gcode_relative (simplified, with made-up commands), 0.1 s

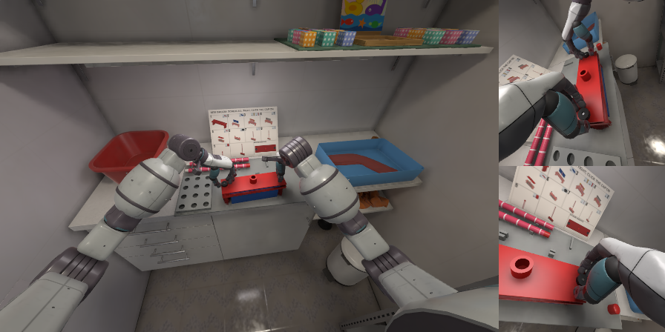R 648 -231 992, -1 -1 -100, 97 -25 -1, 31, tips 22 32 153, 30 84 155, 6 84 155. L 637 32 994, -1 1 -100, -42 91 1, 32, tips 21 -32 153, 30 -84 154, 6 -84 154. Base. Head -8 42. Camera 118 -11 1551, 73 -10 -67, -14 -99 0

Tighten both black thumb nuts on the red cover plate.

T1 G91 G1 X-0.3 Y-0.8 Z0.1 A-0.2 B0.0 C9.3 S30.9
T2 G91 G1 X-0.2 Y-0.1 Z-0.8 A-0.1 B0.2 C10.9 S31.2
